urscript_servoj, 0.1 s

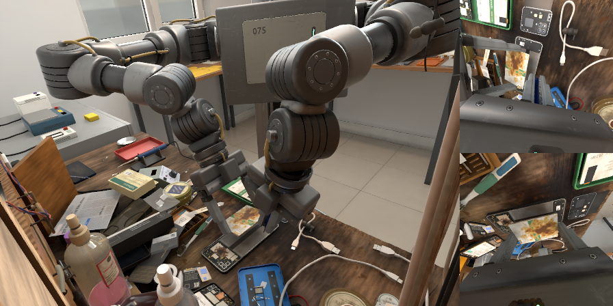R joints 92 34 -102 120 -54 -20 119, 512 -106 54, 31 39 -87, -78 63 0, 84. L joints 96 -5 -104 59 -71 30 119, 551 -54 70, -22 -26 -94, 60 72 -34, 8. Torso joints 616. Base. Camera 936 -35 425, -87 -16 -47, -12 99 -11
servoj([1.6087, 0.5917, -1.7780, 2.0877, -0.9404, -0.3413, 2.0781]) # right
rq_move(60) # right
servoj([1.6735, -0.0917, -1.8154, 1.0321, -1.2370, 0.5261, 2.0684]) # left
rq_move(236) # left
set_torso([0.616])
set_base([0.000, 0.000, 0.0000])

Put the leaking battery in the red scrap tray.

servoj([1.6241, 0.5918, -1.7719, 2.0945, -0.9511, -0.3282, 2.0926]) # right
rq_move(78) # right
servoj([1.6761, -0.0912, -1.8137, 1.0337, -1.2389, 0.5273, 2.0698]) # left
rq_move(255) # left
set_torso([0.615])
set_base([0.000, 0.000, 0.0003])
